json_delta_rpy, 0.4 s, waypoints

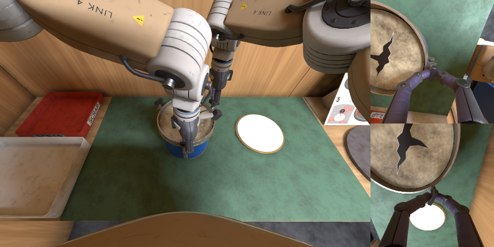R 494 -108 179, 0 -1 -100, 100 -2 0, 6, tips 0 -10 146, 0 12 147. L 312 -2 180, 0 0 -100, -98 -22 0, 3, tips 0 10 146, 0 -10 146. Base. Head 0 53. Camera 94 0 579, 59 0 -80, 0 -100 0

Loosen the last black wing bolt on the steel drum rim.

{"right": {"position": {"x": 0.7, "y": -0.1, "z": -0.2}, "rotation": {"roll": 0.5, "pitch": -0.2, "yaw": 52.1}, "grip": 0.00, "thumb": {"thumb_x": 0.0, "thumb_y": 36.8, "thumb_z": -28.7}, "index": {"index_x": 0.0, "index_y": -52.8, "index_z": -47.7}}, "left": {"position": {"x": -0.2, "y": 0.6, "z": 1.0}, "rotation": {"roll": -0.1, "pitch": -0.3, "yaw": 49.3}, "grip": 0.00, "thumb": {"thumb_x": 0.0, "thumb_y": -37.0, "thumb_z": -29.0}, "index": {"index_x": 0.0, "index_y": 51.0, "index_z": -47.0}}, "base": {"forward": 0.0, "left": 0.1, "turn_left": 0.0}, "head": {"pan": 0.2, "tilt": 0.0}}
